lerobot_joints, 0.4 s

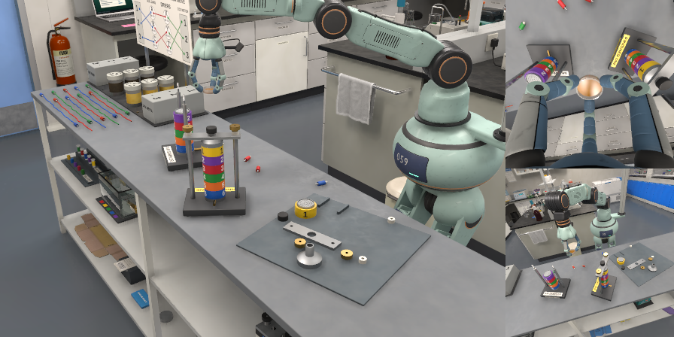R joints 25 57 25 2 91 -73, 624 -287 305, 4 -2 -100, 66 75 1, 36, tips 0 -26 147, 22 13 147, -24 13 146. Torso joints 306. Base. Camera 1193 1146 783, -40 -81 -44, -89 45 -2
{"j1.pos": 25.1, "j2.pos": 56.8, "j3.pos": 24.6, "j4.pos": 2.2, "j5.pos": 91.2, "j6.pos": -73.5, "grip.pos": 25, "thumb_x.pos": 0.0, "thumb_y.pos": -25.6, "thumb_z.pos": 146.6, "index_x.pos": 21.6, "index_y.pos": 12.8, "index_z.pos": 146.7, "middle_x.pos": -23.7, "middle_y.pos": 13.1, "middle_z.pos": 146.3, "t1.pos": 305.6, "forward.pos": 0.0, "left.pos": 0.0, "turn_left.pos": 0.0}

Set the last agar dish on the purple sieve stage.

{"j1.pos": 25.1, "j2.pos": 56.8, "j3.pos": 24.6, "j4.pos": 2.2, "j5.pos": 91.2, "j6.pos": -73.5, "grip.pos": 15, "thumb_x.pos": 0.0, "thumb_y.pos": -16.8, "thumb_z.pos": 143.5, "index_x.pos": 10.0, "index_y.pos": 7.3, "index_z.pos": 142.4, "middle_x.pos": -12.1, "middle_y.pos": 6.2, "middle_z.pos": 141.5, "t1.pos": 305.6, "forward.pos": 6.1, "left.pos": -41.1, "turn_left.pos": 0.0}
